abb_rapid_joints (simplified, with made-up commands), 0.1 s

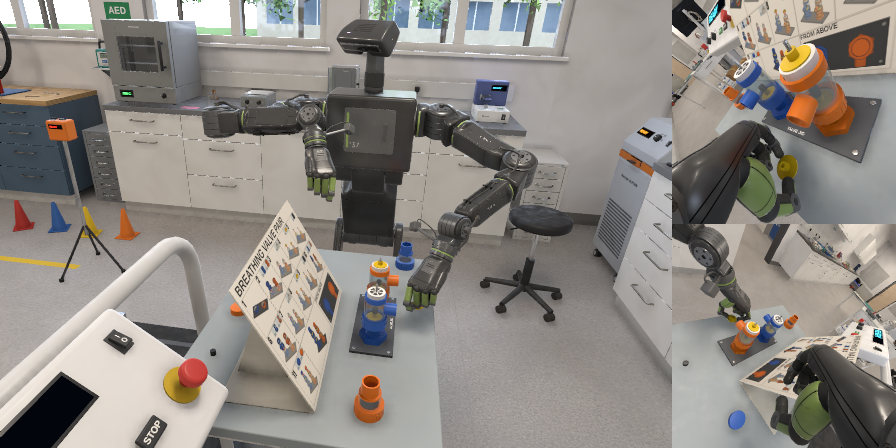R joints 92 44 -82 128 -116 78 -119, 425 -79 250, 1 0 -100, 91 42 1, 7, tips 17 31 107, 18 63 108, 6 43 74, -10 40 66, -22 39 59. L joints 73 45 -95 86 69 -37 15, 565 187 38, 0 1 -100, -83 56 1, 16, tips 17 -24 107, 18 -67 108, 6 -44 66, -10 -41 58, -22 -41 53. Torso joints 461. Base. Camera 1497 114 692, -89 -14 -43, -16 99 3
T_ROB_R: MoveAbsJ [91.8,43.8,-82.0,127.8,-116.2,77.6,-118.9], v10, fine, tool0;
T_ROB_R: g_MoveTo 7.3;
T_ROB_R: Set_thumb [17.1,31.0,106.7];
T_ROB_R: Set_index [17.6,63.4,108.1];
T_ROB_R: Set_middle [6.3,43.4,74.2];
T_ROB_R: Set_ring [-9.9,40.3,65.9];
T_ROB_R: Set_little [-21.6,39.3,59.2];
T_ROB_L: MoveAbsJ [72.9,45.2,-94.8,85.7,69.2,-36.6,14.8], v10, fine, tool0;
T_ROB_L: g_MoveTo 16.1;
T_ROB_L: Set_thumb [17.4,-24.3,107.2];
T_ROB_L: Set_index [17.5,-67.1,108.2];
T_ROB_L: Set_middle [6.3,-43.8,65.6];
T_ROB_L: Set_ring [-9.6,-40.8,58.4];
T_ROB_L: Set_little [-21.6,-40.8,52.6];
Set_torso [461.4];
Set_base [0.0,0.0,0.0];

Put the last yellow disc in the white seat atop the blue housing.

T_ROB_R: MoveAbsJ [91.9,43.8,-81.9,127.8,-115.9,77.7,-119.0], v10, fine, tool0;
T_ROB_R: g_MoveTo 7.1;
T_ROB_R: Set_thumb [17.1,31.2,106.7];
T_ROB_R: Set_index [17.4,62.9,107.9];
T_ROB_R: Set_middle [6.3,43.5,74.6];
T_ROB_R: Set_ring [-9.9,40.0,65.6];
T_ROB_R: Set_little [-21.4,39.3,59.2];
T_ROB_L: MoveAbsJ [79.7,46.4,-94.6,89.1,73.7,-42.1,14.7], v400, fine, tool0;
T_ROB_L: g_MoveTo 1.3;
T_ROB_L: Set_thumb [17.6,-27.4,105.8];
T_ROB_L: Set_index [18.4,-62.8,106.6];
T_ROB_L: Set_middle [6.3,-44.8,63.9];
T_ROB_L: Set_ring [-9.7,-41.0,58.3];
T_ROB_L: Set_little [-21.4,-40.8,52.5];
Set_torso [460.0];
Set_base [-0.1,-0.1,0.0];
